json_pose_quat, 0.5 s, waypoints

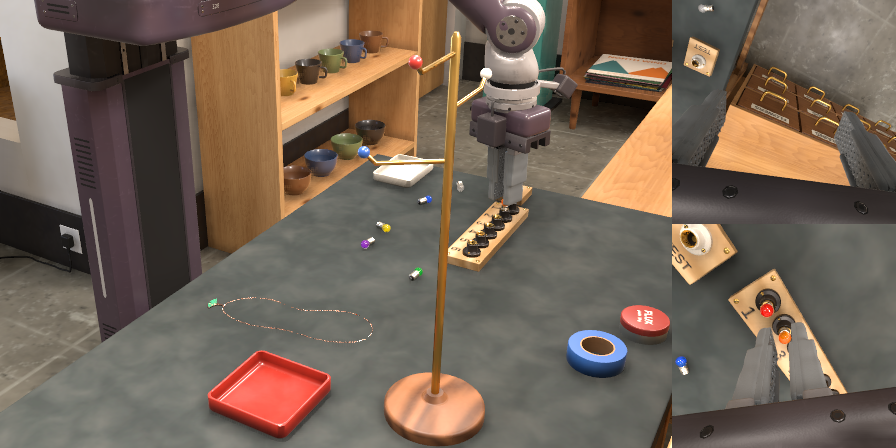R 610 -78 53, 3 0 -100, 94 -34 3, 15. L 528 150 202, 0 -1 -100, -28 96 -1, 94. Camera 945 -1073 526, -46 76 -45, 86 51 -1
{"right": {"position": [0.610, -0.078, 0.053], "rotation": [0.008, 0.819, 0.573, 0.013], "gripper": 0.015}, "left": {"position": [0.528, 0.150, 0.202], "rotation": [0.000, 0.140, -0.990, 0.005], "gripper": 0.094}}

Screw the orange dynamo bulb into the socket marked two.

{"right": {"rotation": [0.011, 0.349, 0.937, 0.006]}, "left": {"rotation": [-0.003, 0.135, -0.991, 0.005]}}
